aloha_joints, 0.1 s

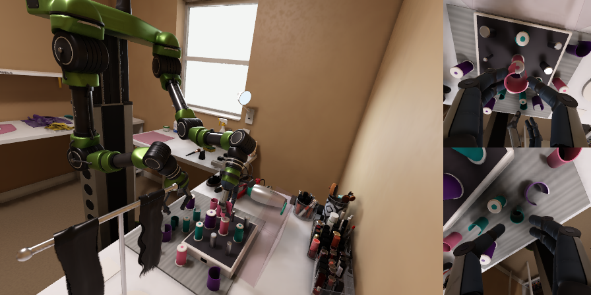R joints -3 -10 120 -152 82 -43, 436 -151 103, 0 0 -100, -65 -76 0, 39, tips 0 -29 145, 12 27 146, -12 28 146. L joints -26 40 63 34 -85 118, 629 -111 167, -1 3 -100, -1 -100 -3, 29, tips 0 24 144, 12 -22 147, -12 -23 146. Torso joints 616. Base. Camera 811 -703 593, -34 88 -32, 91 40 12
[-0.452, 0.691, 1.106, 0.601, -1.491, 2.060, 0.23, 0.000, 0.024, 0.144, 0.012, -0.022, 0.147, -0.012, -0.023, 0.146, -0.057, -0.168, 2.100, -2.654, 1.425, -0.759, 0.31, 0.000, -0.029, 0.145, 0.012, 0.027, 0.146, -0.012, 0.028, 0.146, 0.616, 0.000, 0.000, 0.000]

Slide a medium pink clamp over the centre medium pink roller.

[-0.456, 0.687, 1.087, 0.602, -1.465, 2.051, 0.11, 0.000, 0.014, 0.141, 0.012, -0.014, 0.144, -0.012, -0.014, 0.144, -0.057, -0.169, 2.101, -2.653, 1.425, -0.760, 0.31, 0.000, -0.028, 0.145, 0.012, 0.028, 0.146, -0.012, 0.028, 0.146, 0.616, 0.000, 0.000, 0.000]
